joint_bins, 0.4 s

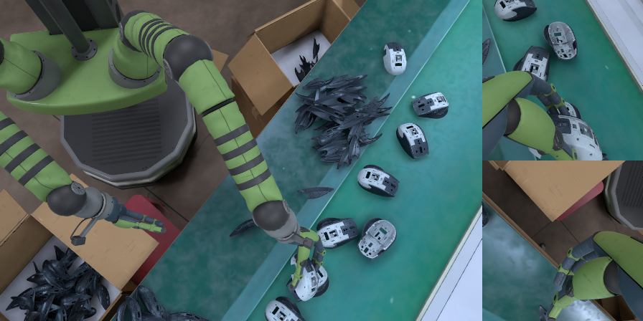R joints -41 48 -11 82 19 41 139, 645 242 874, 36 85 -40, -31 -30 -90, 29, tips 15 19 147, 23 63 144, 6 63 143. L joints 9 40 -19 66 -31 40 135, 809 602 858, 76 -5 -65, 40 -76 52, 69, tips 15 6 145, 23 -76 144, 6 -81 144. Torso joints 283. Camera 799 441 1850, -30 4 -95, 13 99 0

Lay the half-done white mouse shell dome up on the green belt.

128 128 128 128 128 128 128 63 128 128 128 128 128 128 128 128 128 129 152 102 106 98 98 125 117 128 128 128 128 128 128 128 128 128 128
